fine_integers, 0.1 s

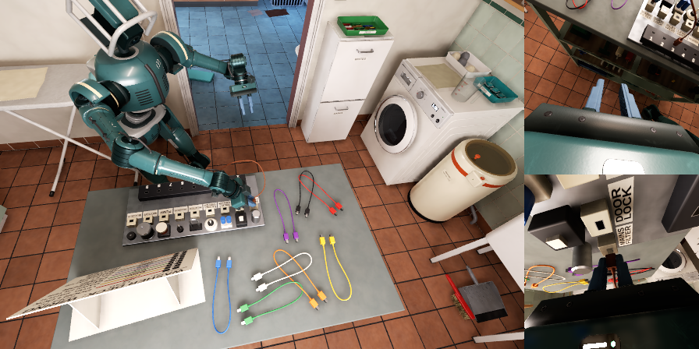R 702 -172 70, 45 35 -82, -61 79 1, 17. L 486 167 190, 44 -37 -81, -64 -77 0, 28. Base. Camera 913 -608 968, -22 53 -82, 88 46 6
70202,-17160,7017,-8222,24231,2674,1701,48606,16701,19009,26388,-9577,8428,2795,0,0,0

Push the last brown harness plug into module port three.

70187,-17259,6317,-8222,24231,2674,48,48628,16692,18984,26389,-9576,8422,2795,1,-11,0
